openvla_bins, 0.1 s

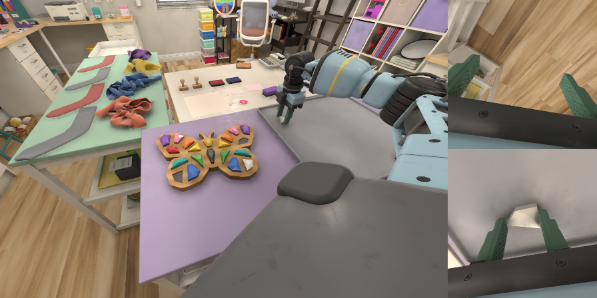R 244 -130 692, -1 70 72, 30 69 -66, 43. L -433 179 30, 0 70 72, -73 49 -47, 110. Base. Head -43 46. Camera 432, 0 -70 -72

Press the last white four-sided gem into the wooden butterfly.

128 127 127 128 128 128 81 128 128 128 128 128 128 255 128 128 128 128 128
